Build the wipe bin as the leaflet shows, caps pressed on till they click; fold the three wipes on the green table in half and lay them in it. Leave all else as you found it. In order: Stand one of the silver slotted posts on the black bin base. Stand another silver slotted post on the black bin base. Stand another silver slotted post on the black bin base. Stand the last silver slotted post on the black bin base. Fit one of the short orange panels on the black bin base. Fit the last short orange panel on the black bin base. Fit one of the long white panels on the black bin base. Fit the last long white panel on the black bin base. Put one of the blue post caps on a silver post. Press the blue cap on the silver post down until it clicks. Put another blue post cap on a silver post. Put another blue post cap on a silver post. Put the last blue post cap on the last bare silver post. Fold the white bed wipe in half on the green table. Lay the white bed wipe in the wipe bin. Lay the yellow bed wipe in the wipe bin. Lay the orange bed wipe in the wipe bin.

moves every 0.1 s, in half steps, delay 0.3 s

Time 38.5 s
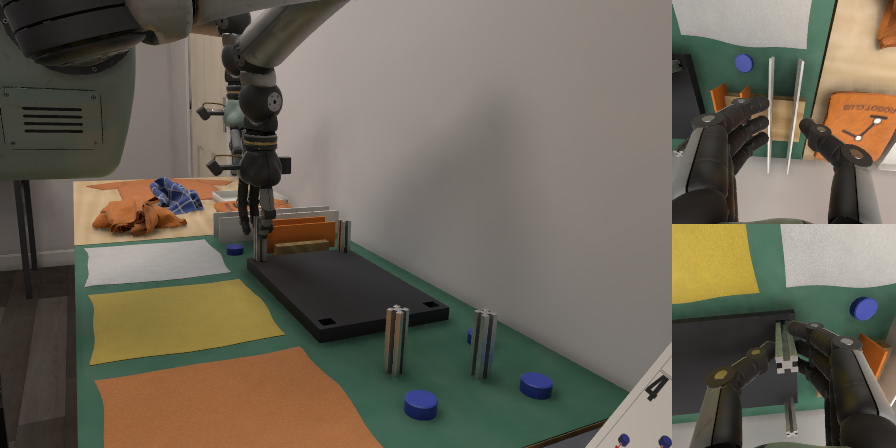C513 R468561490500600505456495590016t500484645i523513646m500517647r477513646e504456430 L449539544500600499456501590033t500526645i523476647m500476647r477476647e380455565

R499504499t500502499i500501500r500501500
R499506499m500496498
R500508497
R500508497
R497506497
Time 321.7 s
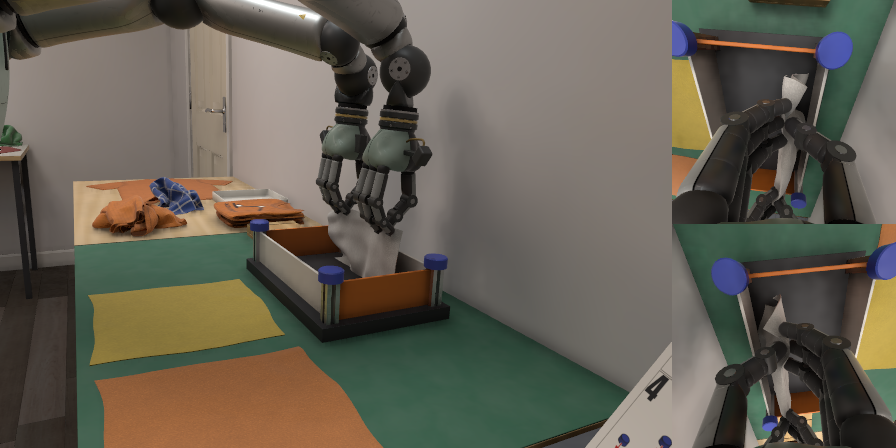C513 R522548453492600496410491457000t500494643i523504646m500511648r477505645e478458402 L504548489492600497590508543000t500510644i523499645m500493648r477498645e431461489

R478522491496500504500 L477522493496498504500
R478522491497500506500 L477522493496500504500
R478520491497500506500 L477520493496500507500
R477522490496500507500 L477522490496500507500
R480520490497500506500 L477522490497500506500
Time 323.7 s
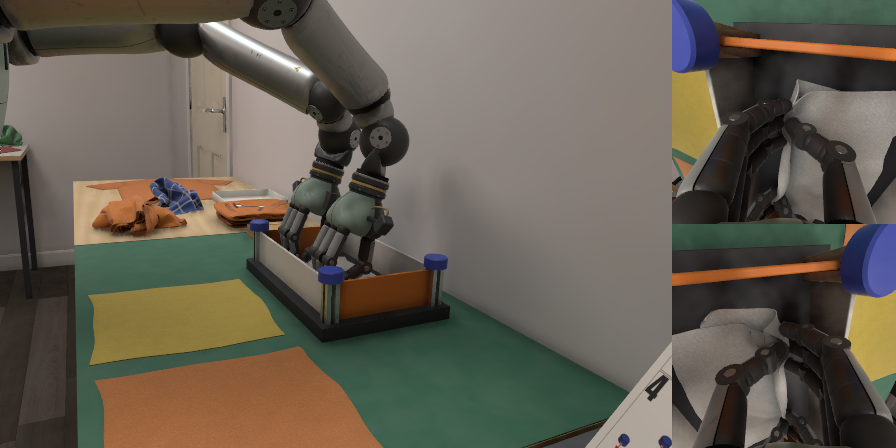C513 R503571444472595486415468459000t500494643i523504646m500511648r477505645e480469401 L486571480471595486585532542000t500510644i523499645m500493648r477498645e433472492

R499498499 L497496500
R500496500 L499496501499500501500
R501492501 L499496501
R503488503499500501500
hold
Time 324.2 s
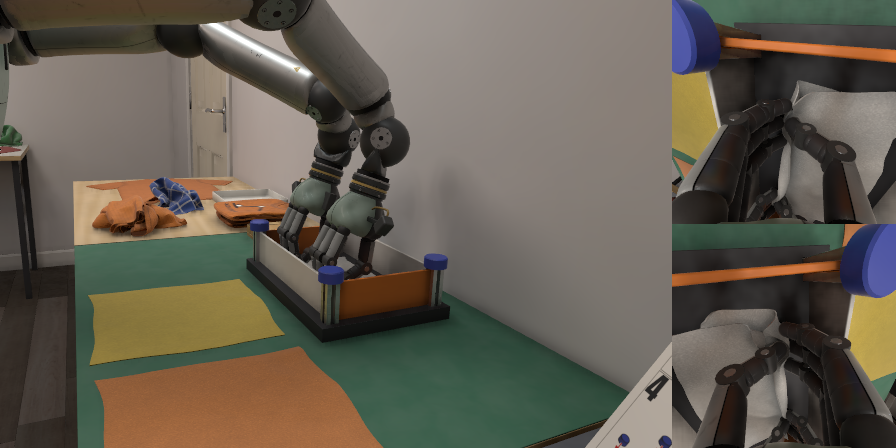C513 R503571444471595486415468459000t500495643i523504646m500511648r477505645e480469402 L486571480471595486585532542000t500510644i523499645m500493648r477498645e433472492

R499496501500500500500
hold
hold
hold
hold
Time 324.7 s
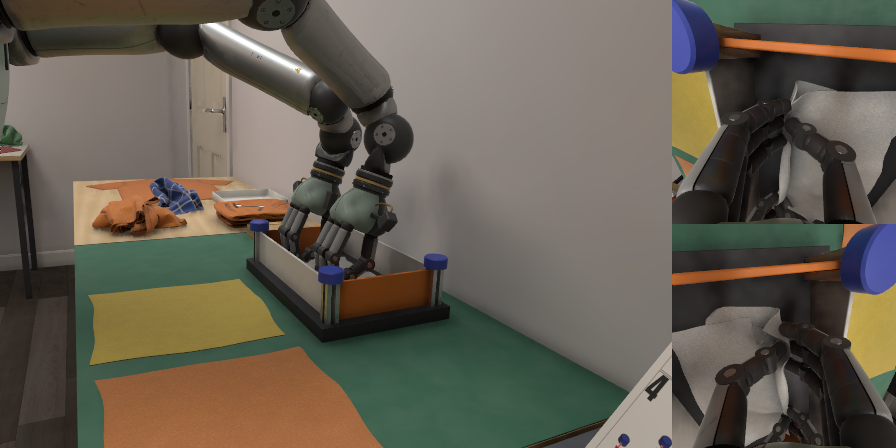C513 R504569444470594485415467459000t500494643i523504646m500511648r477505645e479469404 L486571480470594486585533541000t500510644i523499645m500493648r477498645e433472491

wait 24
R497496500 L496496502501500499500
R497494500501500499500 L499494501
R501490501501500496500 L500490503501500496500
R504486501503500494500 L503486503503500494500
R504482504504500493500 L505480507502500491500
R507480504505500491500 L507476507502500491500
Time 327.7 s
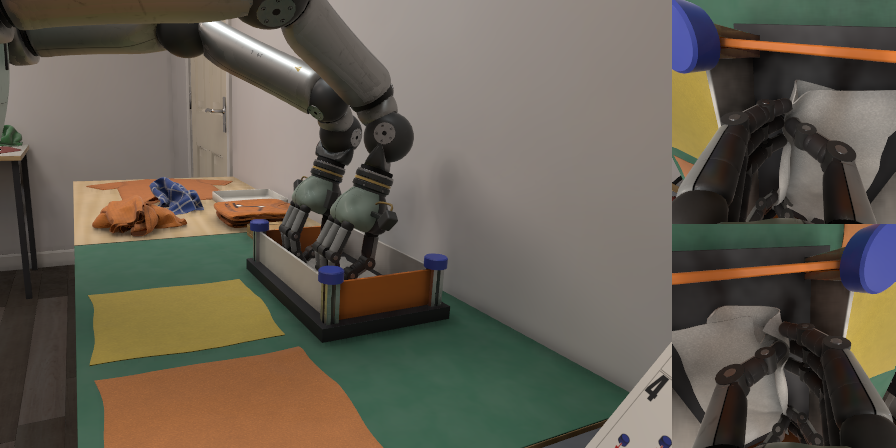C513 R505569444471595486415468459000t500494643i523504646m500511648r477505645e479469403 L487570480471595487585532542000t500510644i523499645m500493648r477498645e433472491

R509476505504500490500 L510474507504500490500
R510474507505500488500 L510472507505500488500
R509474505505500488500 L509470508505500488500
R507472504505500488500 L507470507505500488500
R507470504507500490500 L507468507505500488500
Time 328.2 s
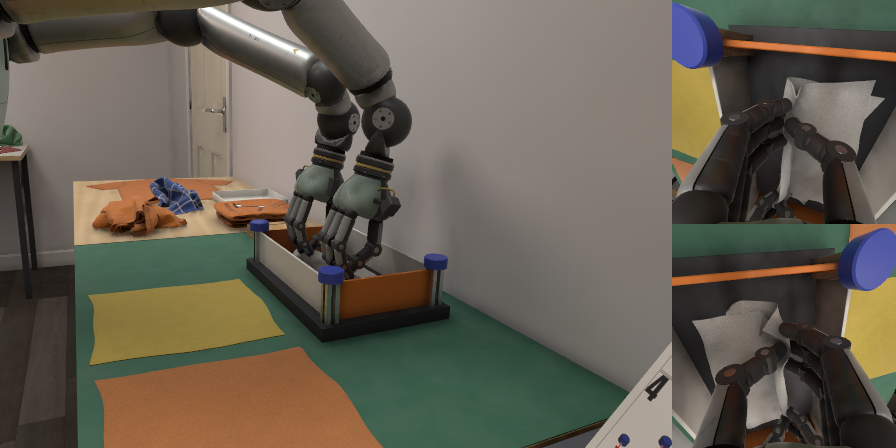C513 R508564446478597489413476458000t500494643i523504646m500511648r477505645e480465399 L490565482479597490588523542000t500510644i523499645m500493648r477498645e432467495

R507468504508500488500 L506468505505500488500
R504468504506500487500 L504466504505500488500
R501468501505500488500 L503466503505500488500
R501466501505500488500 L503466503505500488500
R501466501505500488500 L500466503507500490500
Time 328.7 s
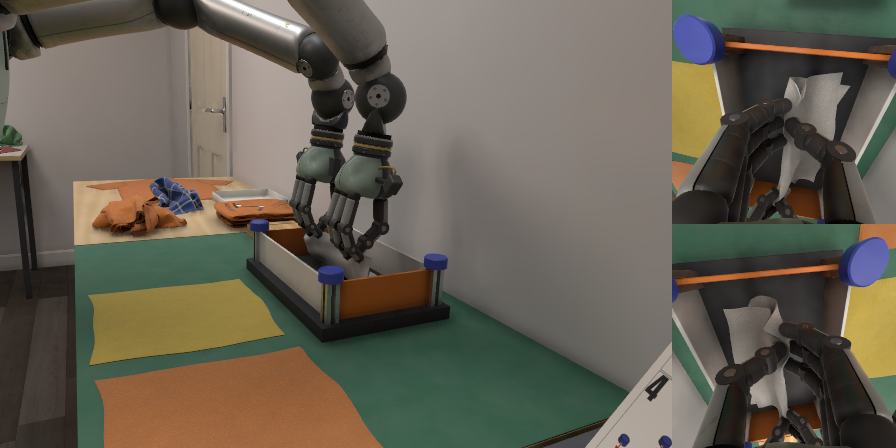C513 R511557447489599495411488457000t500494643i523504646m500511648r477505645e481459392 L493557484490599494589512543000t500510644i523499645m500493648r477498645e429459501

R501466501505500488500 L499466501506500487500
R497466500505500488500 L497466500506500487500
R496466499505500488500 L497466500505500488500
R494466500506500487500 L496466499506500487500
R491468498509500484500 L491468498506500484500
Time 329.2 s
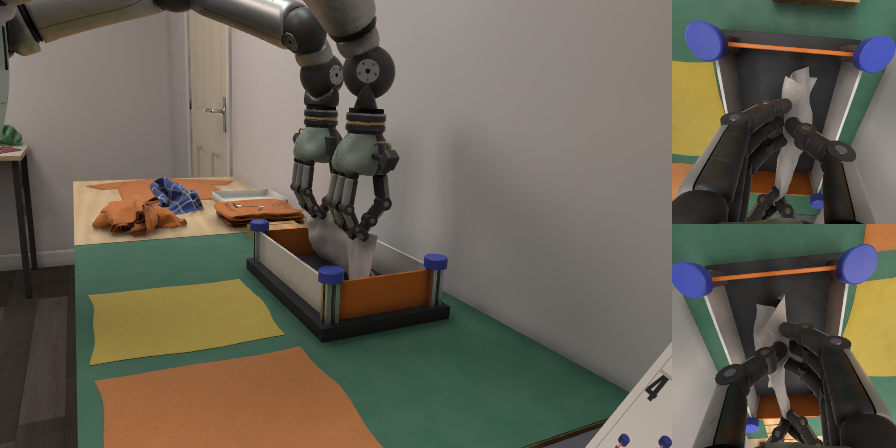C513 R512548448500600500410500456000t500494643i523504646m500511648r477505645e480453385 L494548484501600500590499543000t500510644i523499645m500493648r477498645e425451506

R488468495509500481500 L487468496508500483500
R484472494509500481500 L483474492509498481500
R481478491509500481500e494484465 L480478493510498480500
R478484491509500481500 L478484491510500480500
R477488490510500480500 L477488490509500481500
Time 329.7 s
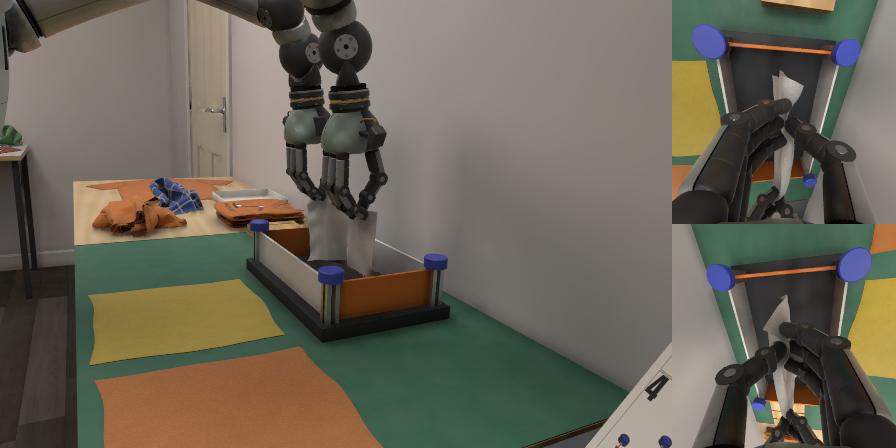C513 R511540447515599507411516457000t500494643i523504646m500511648r477505645e480448375 L493540484515599507589484543000t500510644i523499645m500493648r477498645e419444511

R475492488510500480500 L474492490509500481500
R475494488509500481500 L474492490510500480500
R473494489509500481500 L473494489510500480500
R473494489509500481500 L473496489509500481500
R475496488509502481500 L477496490508500483500
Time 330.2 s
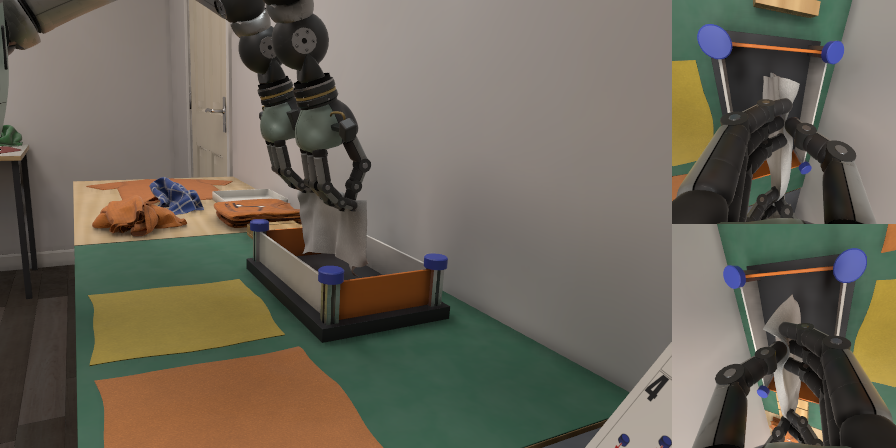C513 R506536445532593516416536459000t500494643i523504646m500511648r477505645e478445365 L488536481533593516584463541000t500510644i523499645m500493648r477498645e414438515

R480498490508502483500 L478498491508500483500
R481498494506500487500 L480498493506500487500
R484496494504500490500 L484498494505500491500
R488496495504500493500 L490498496504500493500
R491498498 L493498499503500494500
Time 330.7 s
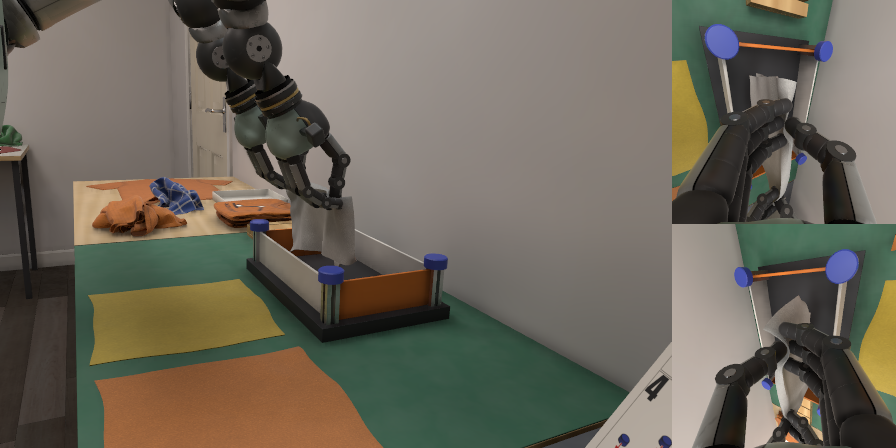C513 R500535442548585523424553463000t500494643i523504646m500511648r477505645e477444360 L482536478548585523576447537000t500510644i523499645m500493648r477498645e413435514

R496500499500500497500 L494498500
hold
hold
hold
hold
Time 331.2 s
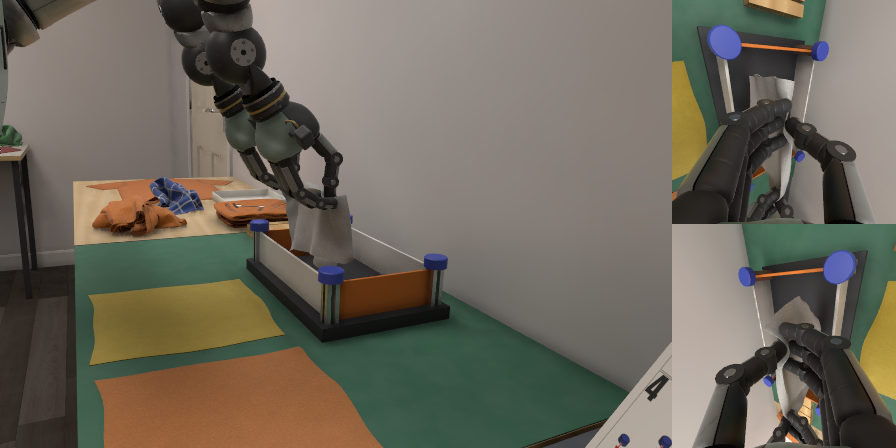C513 R498535441552582525426557464000t500494643i523504646m500511648r477505645e477444359 L480535478552582525573442536000t500510644i523499645m500493648r477498645e413434512

hold
hold
L500498500
hold
hold
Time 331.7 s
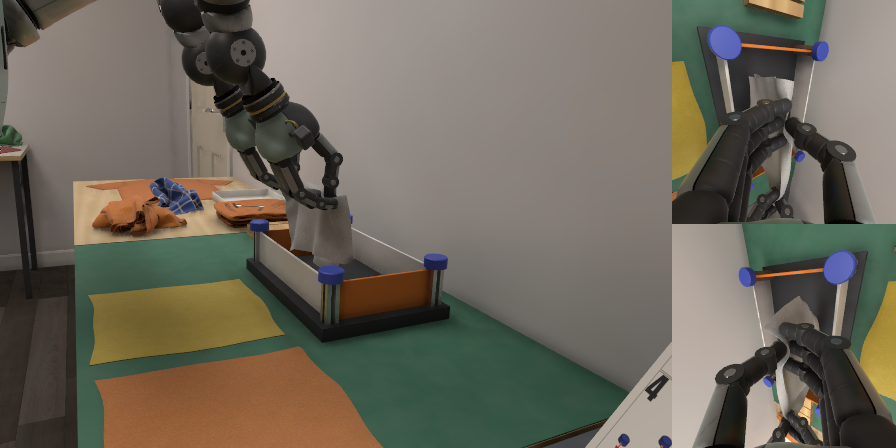C513 R498535441552582525426557464000t500494643i523504646m500511648r477505645e477444359 L480535478552582525573442536000t500510644i523499645m500493648r477498645e413434512

hold
hold
hold
hold
hold
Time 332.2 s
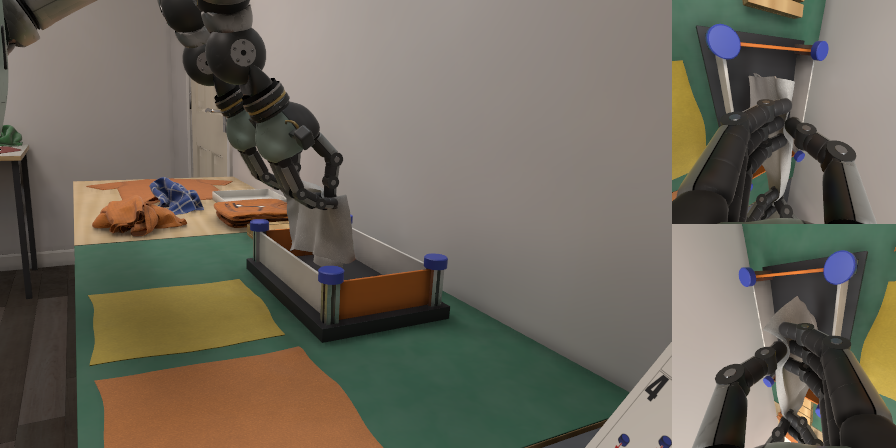C513 R498535441552582525426557464000t500494643i523504646m500511648r477505645e477444359 L481535477552582525573442536000t500510644i523499645m500493648r477498645e414434512

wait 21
R496500502500500503500 L497502500499500501500
R494504500497500506500 L496504499497500506500
R494510500495500512500e500500506 L494510500495500512500
R494516500494500516500 L493516499491500516500
R496520502491500519500 L494522500490500518500
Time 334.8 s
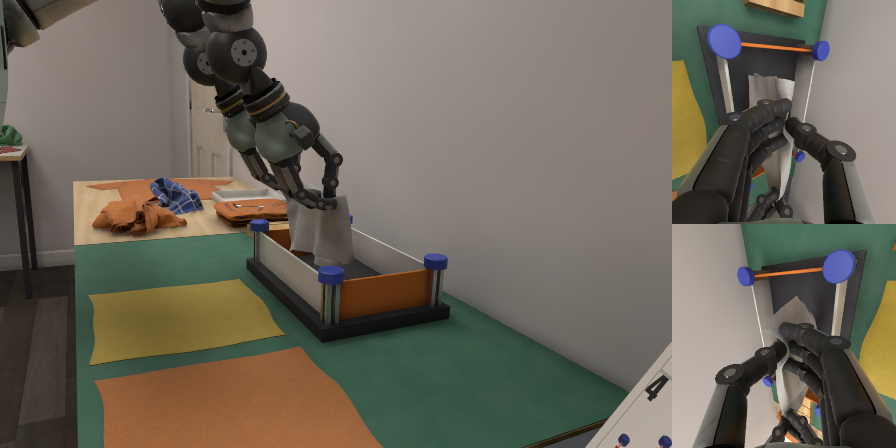C513 R498536441550583525426556464000t500494643i523504646m500511648r477505645e477444359 L481536477551582525574443536000t500510644i523499645m500493648r477498645e414434512

R496524502491500519500 L499524501491500519500
R500526503492500515500 L503526503492500517500
R506524505495500512500 L506526503495500512500
R510524507496500507500 L509524505496500507500
R513522506497500506500 L512522508496500504500
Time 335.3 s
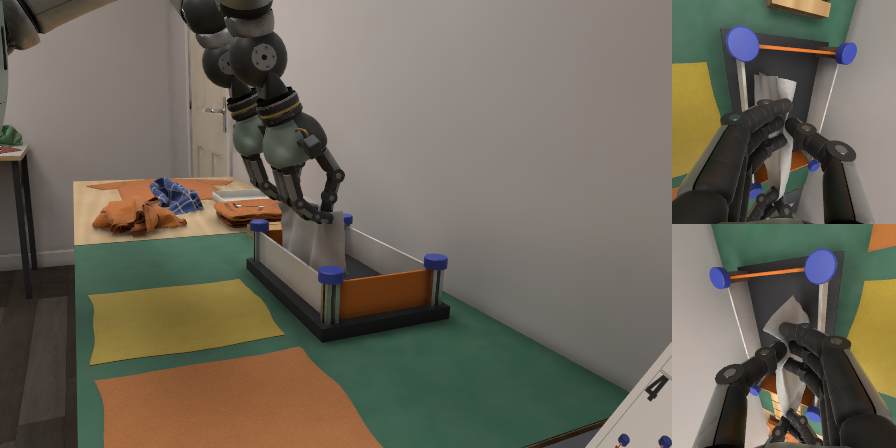C513 R497541441537591519418542461000t500494643i523504646m500511648r477505645e478446361 L480541477538591518582458540000t500510644i523499645m500493648r477498645e414438515

R513520509 L513520509497500503500
R513518509499500501500 L515520511
R515518508 L516518509499500501500
R516518509499500501500 L516518509
R516518509 L516520509
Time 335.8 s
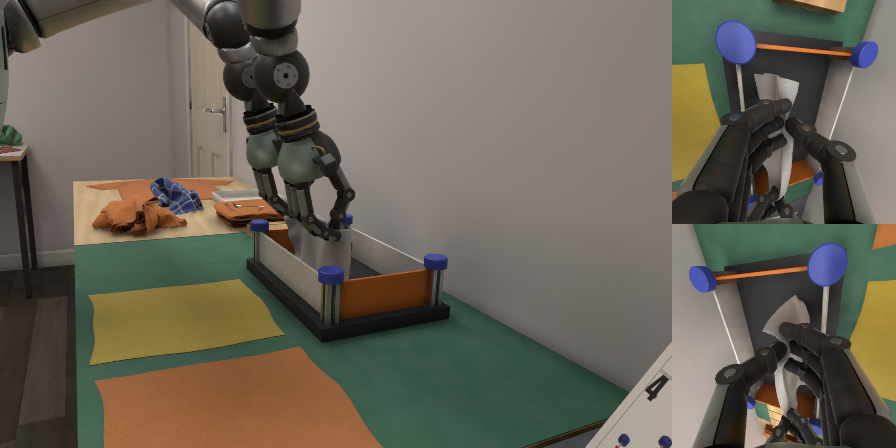C513 R501548443532594516416535460000t500494643i523504646m500511648r477505645e480450364 L483548479532594515584465541000t500510644i523499645m500493648r477498645e417444516

R516520509 L516518509500500500500
R516520509500500500500 L516518509499500501500e511514491
R516518509 L516518509
R516518509499500501500 L516518509
R518518510 L516518509500500500500
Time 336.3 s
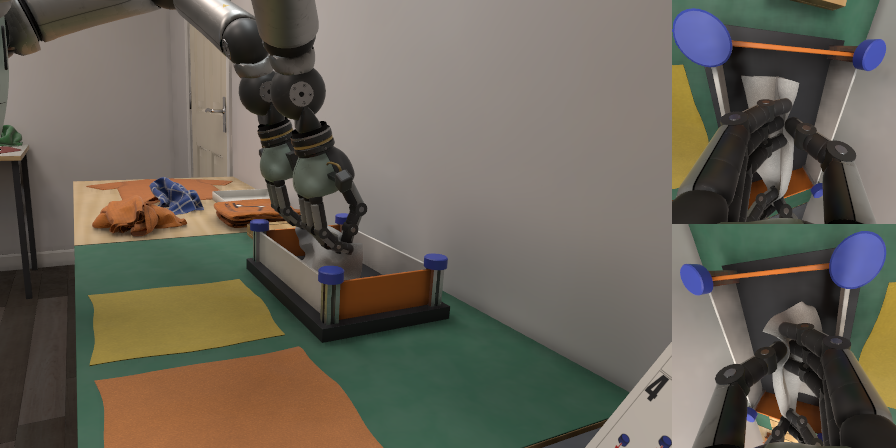C513 R506554445530594515415534459000t500494643i523504646m500511648r477505645e482454368 L489554481531594515585466541000t500510644i523499645m500493648r477498645e419448516

R518518510 L516518509499500501500
R516518509501500501500e502510518 L516520509
R516516509e502510515 L518518510500500500500
R516516509500500500500 L516518509
R516516509 L516516509500500500500
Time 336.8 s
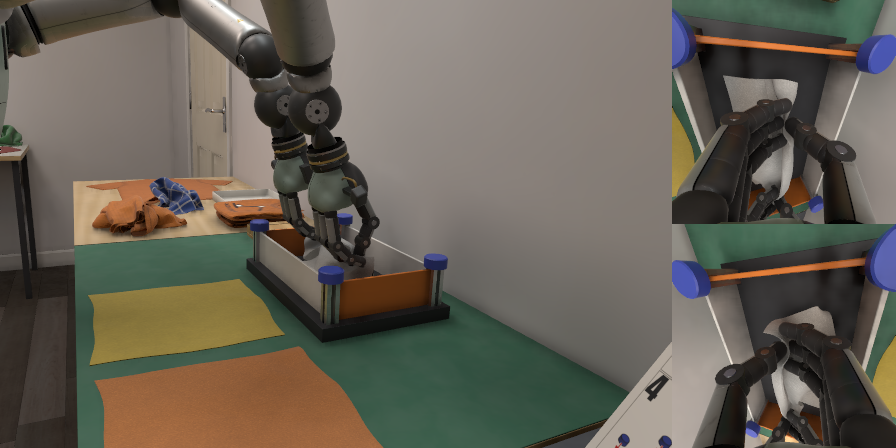C513 R511560448529595514415532459000t500494643i523504646m500511648r477505645e483458372 L494559484529595514585468542000t500510644i523499645m500493648r477498645e422452514

R516518509 L516518509
R518518510 L518518510
R518518510499500501500 L518518510500500500500
R516518509 L516518509
R516518509 L516518509
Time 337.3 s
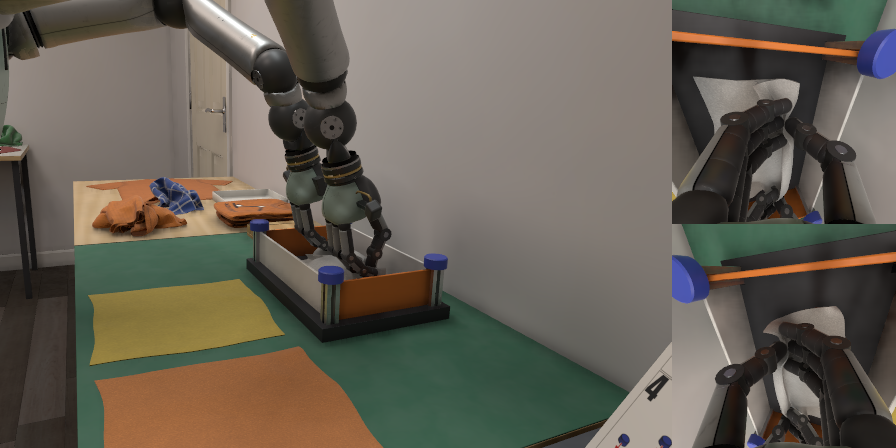C513 R516565450529595514415532459000t500494643i523504646m500511648r477505645e483460375 L499565486529595514585468542000t500510644i523499645m500493648r477498645e424457512

R515516508 L515516511500500500500
R513512506 L512514508
R509508505 L507508504
R503504503 L503504503
hold
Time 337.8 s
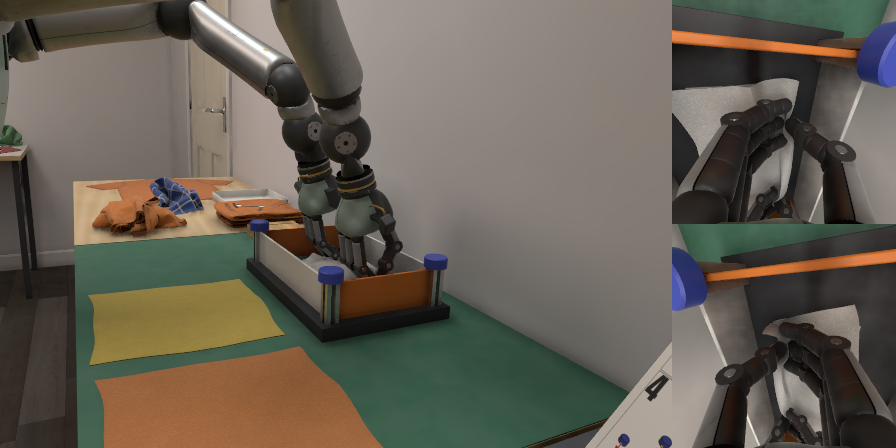C513 R521570453528595514414531459000t500494643i523504646m500511648r477505645e484465380 L504570489528595514585469542000t500510644i523499645m500493648r477498645e426463510

R499500501 L499500501
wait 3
L497498500
R496496499t500501500i500503500m500496498r500502501 L496496499499500501500t500497498i500497500m500504498r500498500
R496494499t500492501i500510501m500502499r500509502 L496494499t500505500i500489501m500496499r500490501
R496492496t500485501i500516501m500509498r500514501 L494492500t500511500i500482501m500488499r500482501
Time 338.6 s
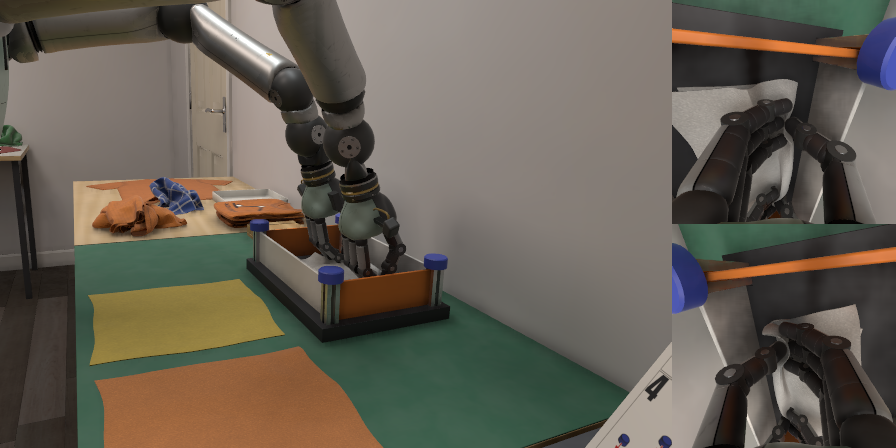C513 R522571453528595514414531459000t500494643i523504646m500511648r477505645e484466381 L505571489528595514585469542000t500510644i523499645m500493648r477498645e427464509

R496488496499498501500t500484501i500515501m500510499r500514501 L493488499t500513501i500482501m500486499r500483501
R494484497 L491484498499500501500i500488501m500489500
R493480499499500501500 L491480498t500505500
R493478496497500503500 L493478499499500504500t500502500
R491476498497500506500 L494476497497500506500
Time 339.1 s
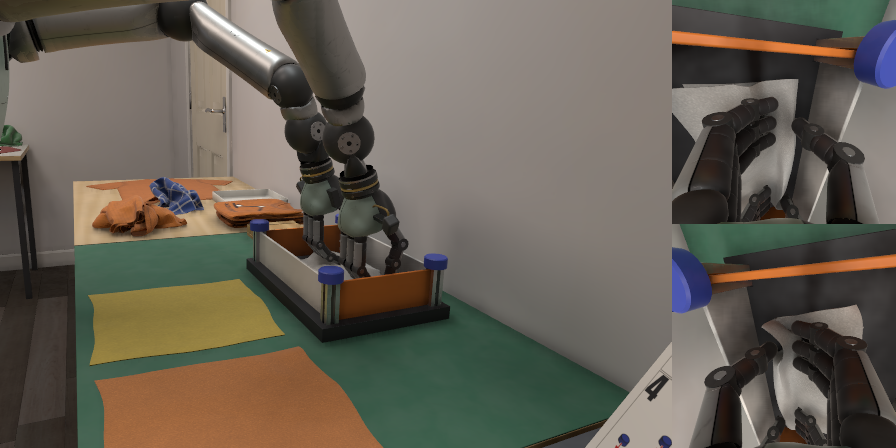C513 R522569453527595513414530458019t500482645i523519647m500518646r477518647e484465380 L504569489527595513586470542020t500519645i523483646m500482646r477482646e427463510

R491474498497500506500 L493474496497500506500
R488472495496500507500 L489472498496500507500
R486470495495500509500 L486470495495500509500
R484470494493500510500 L483470492496500510500
R481472494495500512500 L481472494495500512500
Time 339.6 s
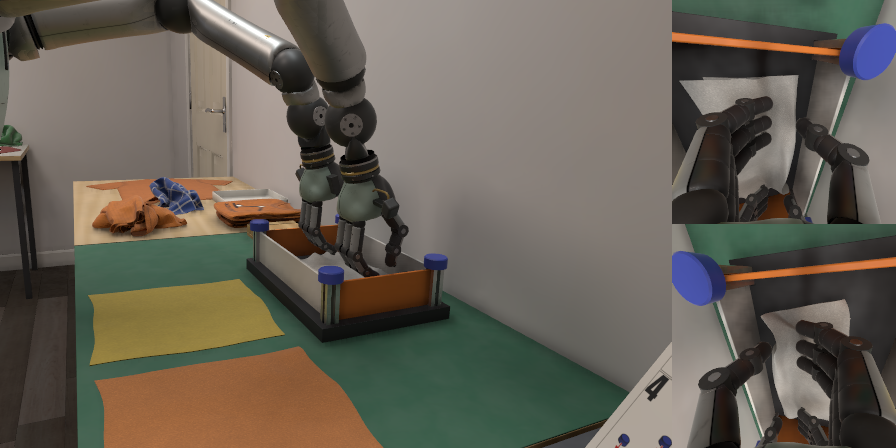C513 R520564452523597511413526457026t500477645i523521647m500521647r477521647e483462380 L503564488523597511587474542026t500523645i523479647m500479647r477479647e426460510

R483474492495500512500 L484474494493500510500
R485476492495500509500 L484478494495500509500
R486478495496500507500 L486480495496500510500
R487482496496500507500 L487482496498500509500e502490486
R490484496496500507500 L488484495497500506500
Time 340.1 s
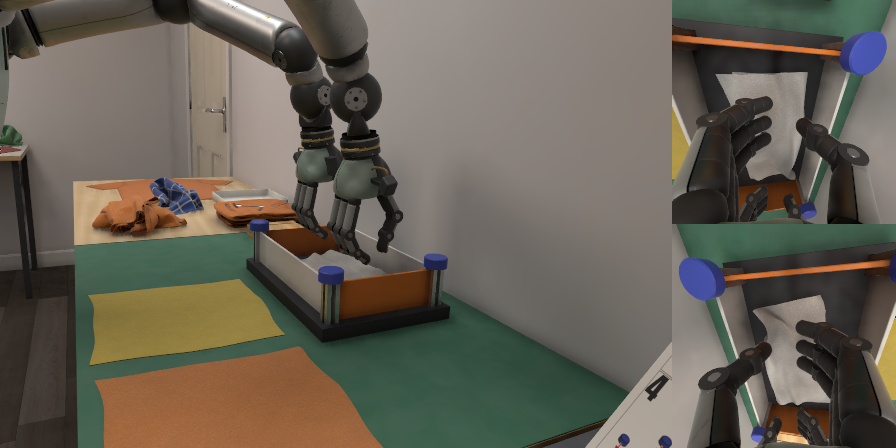C513 R516557450514599507411515456026t500477645i523521647m500521647r477521647e482458380 L499556486514599506589485543026t500523645i523479647m500479647r477479647e425456510

R490486496497500506500 L490486496497500506500
R491488498499500504500 L491488498
R494492497497500503500 L493490499497500503500
R494494497 L493494499
R494496500499500501500 L494496500499500501500
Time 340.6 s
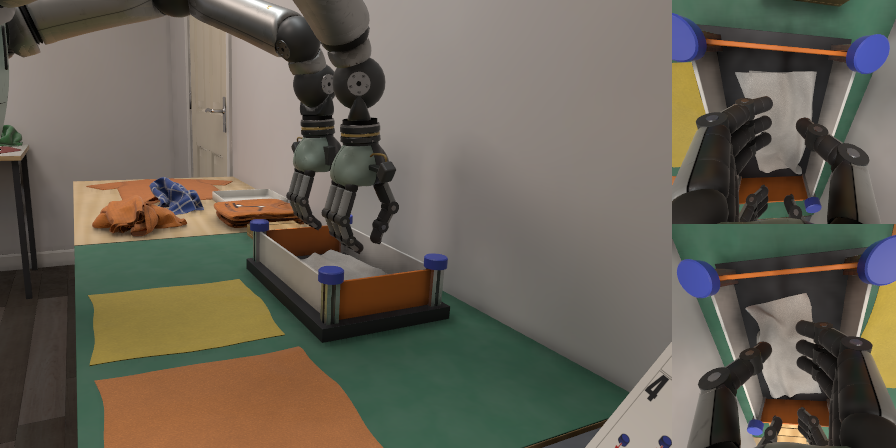C513 R513552449508600504411509456026t500477645i523521647m500521647r477521647e482455381 L496552485507600504590492544026t500523645i523479647m500479647r477479647e425453508

R496496499e498496509
hold
R497498500
hold
hold
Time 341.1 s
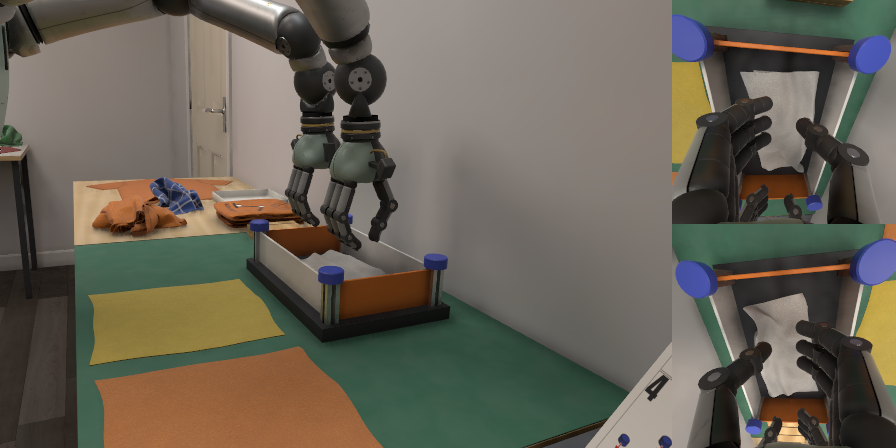C513 R513551448506600503410507456026t500477645i523521647m500521647r477521647e481454382 L495552485506600502590494544026t500523645i523479647m500479647r477479647e424452508

hold
R494498497t500496500i500503500m500504500r500504500 L494498497t500504500i500496500m500497500r500496500
R488496495499500501500t500493500i500507500m500507500r500507500 L488496495t500507500i500493500m500493500r500493500
R480494490t500490500i500510500m500510500r500510500 L480494493500500503500t500510500i500490500m500490500r500490500
R472494486497500503500t500489500i500511500m500511500r500511500 L470494489499500504500t500512500i500489500m500489500r500489500
R463492478499500504500t500488500i500512500m500512500r500512500 L459494482499500504500t500512500i500488500m500488500r500488500
R456492474497500506500t500489500i500510500m500511500r500511500 L454492480497500506500t500511500i500489500m500489500r500489500
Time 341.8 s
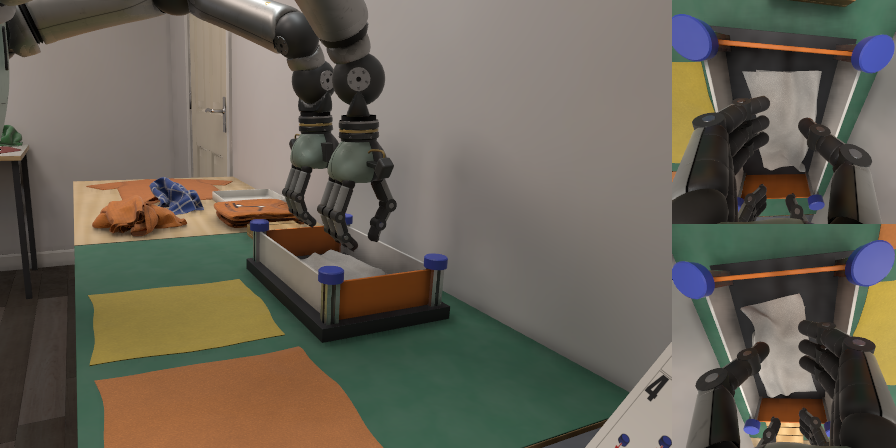C513 R512551448505600503410506456034t500473645i523526647m500525647r477526647e481453381 L494551484506600503590494544034t500527645i523475647m500475647r477475647e424452509

R449494470497500506500i500507500 L446492476t500508500
R445494469497502506500t500495500 L441496476497500503500i500496500m500496500
R443494467 L441496476497502503500
R443496467e497494470 L441498476499502504500
R443500467499500501500 L442500475
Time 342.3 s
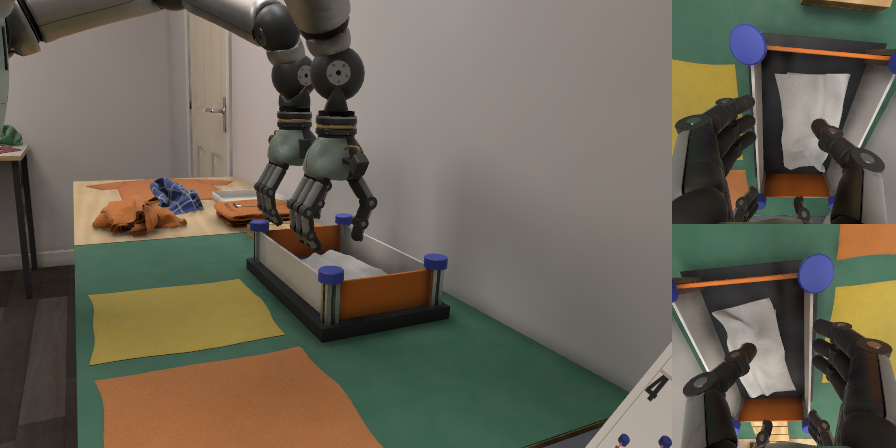C513 R501550441501600501410501456063t500459645i523540647m500540647r477540647e481452374 L482550478502600501590498544063t500541645i523460647m500460647r477460647e421449513

R444502466 L442500475499500501500e489494515
R442502466499502501500 L439502475499502501500e489492512
R443502467 L439502475
R445506469499500501500 L441506476499500501500
R445510469 L444510476499500501500
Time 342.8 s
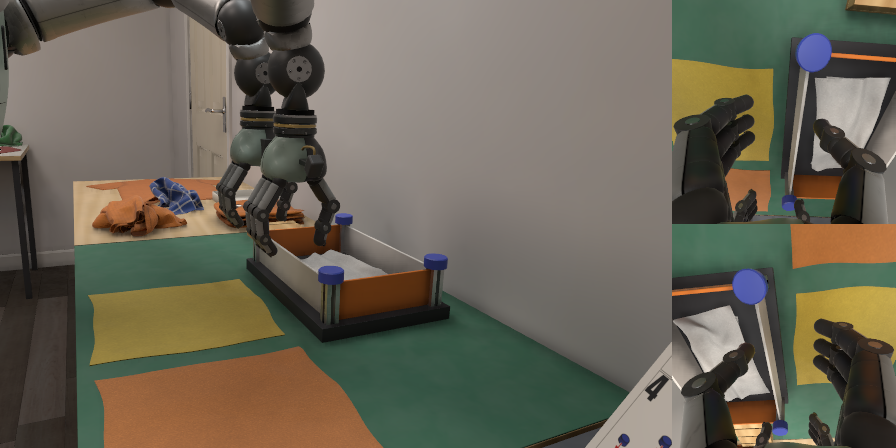C513 R486550432500600500410500457065t500458645i523540647m500541647r477541647e480451364 L467550472500600500590500543065t500542645i523459647m500459647r477459647e418447518

R445516469499502501500 L444516476
R446520470e501508484 L444520476
R448524471e501510490 L445524477
R448526474e504514490 L447526479
R451526477e505518491 L449528478
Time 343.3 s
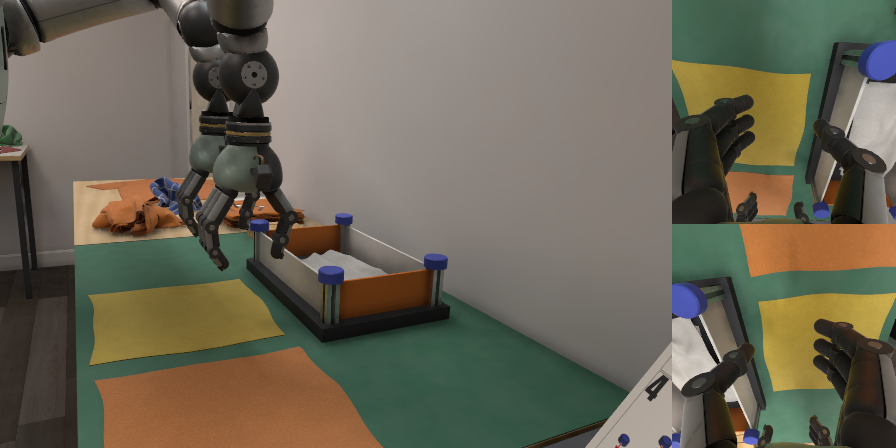C513 R471553423499600499409499458065t500458645i523540647m500541647r477541647e480453357 L451553465499600500591501542065t500542645i523459647m500459647r477459647e416448521

R456524480e506518497 L455526481
R465522482e506514497 L462522485
R472516486e504512498 L471516487
R478510491e504510498 L480510493
R487506496e503502500 L487506496
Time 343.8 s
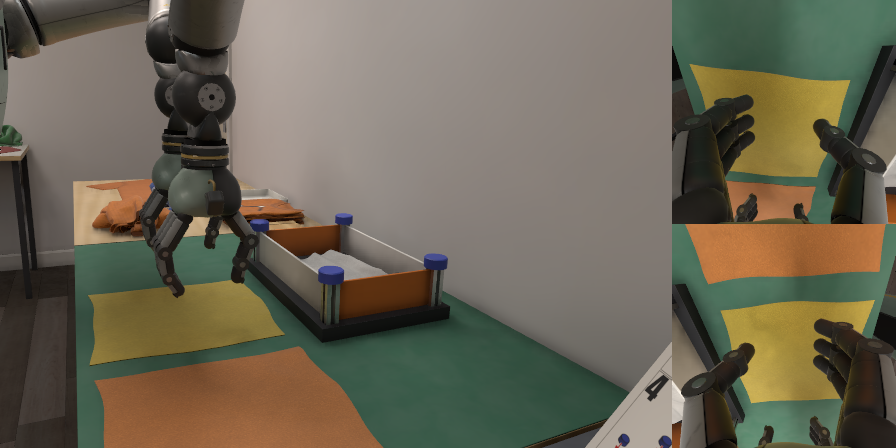C513 R458560416499600499409499458065t500458645i523540647m500541647r477541647e481457354 L439560459499600500591501542066t500542645i523459647m500459647r477459647e418452521

R493502499
hold
L497498500
hold
hold
